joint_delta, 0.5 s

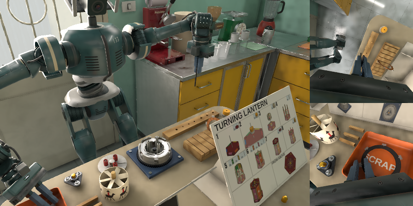R joints 37 78 -52 93 -73 38 -42, 509 -396 840, 55 42 -72, 61 -79 1, 17. L joints 126 65 -106 110 -70 101 141, 394 313 1061, 0 0 -100, 99 13 0, 5. Torso joints 350. Base. Camera 1049 -415 1456, -69 52 -51, 60 80 1

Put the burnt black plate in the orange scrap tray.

R497499499498501496497515 L500499500499500500500495 B500500500
